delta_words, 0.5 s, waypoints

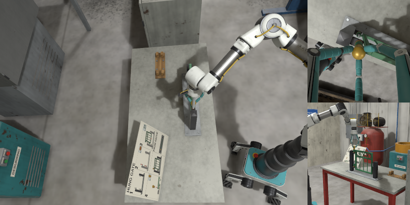R 76 1231 555, 0 100 0, 11 0 99, 26, tips 0 -20 198, 17 10 198, -16 10 198. Base. Camera 1554, -11 90 42, 99 13 0

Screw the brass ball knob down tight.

R away 1 cw 9 close 15t500524492i469484487m527482488 B500500500
